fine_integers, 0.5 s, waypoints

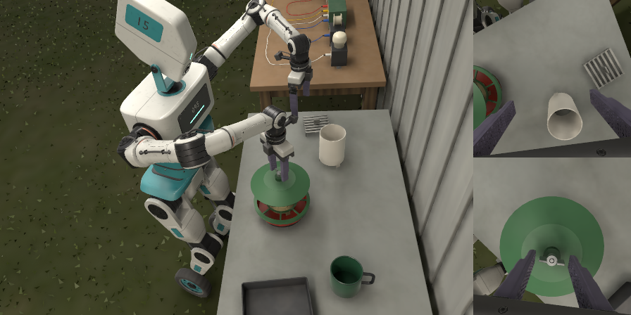R 456 -21 985, 0 0 -100, 85 -53 0, 56. L 436 279 1059, 0 0 -100, 0 100 0, 128. Base. Camera 854 -876 2049, -39 59 -71, 90 42 -14
45635,-2104,98507,27466,15237,-23,5647,43644,27890,105870,-21,31413,-13,12800,0,0,0

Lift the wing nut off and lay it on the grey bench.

45614,-2102,98527,27327,15494,-27,2947,43641,27888,105870,-22,31413,-13,12800,-3,1,-1
